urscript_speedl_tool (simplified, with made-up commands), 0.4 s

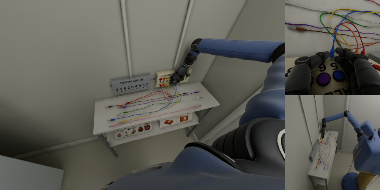R 305 666 755, -29 96 -4, -92 -29 -28, 13, tips 0 -19 175, 15 17 177, -15 17 178. Base. Head -22 48. Camera 793, 0 75 67, 100 0 0

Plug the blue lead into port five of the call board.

speedl(in_tool([0.076, -0.011, -0.034, 0.26, -0.08, 0.03]), a=5)
rq_move(227)
set_thumb([0.000, -0.006, 0.001])
set_index([0.000, 0.005, 0.000])
set_middle([0.000, 0.004, 0.000])
set_base([0.000, 0.000, 0.000])
set_head([0.00, 0.00])
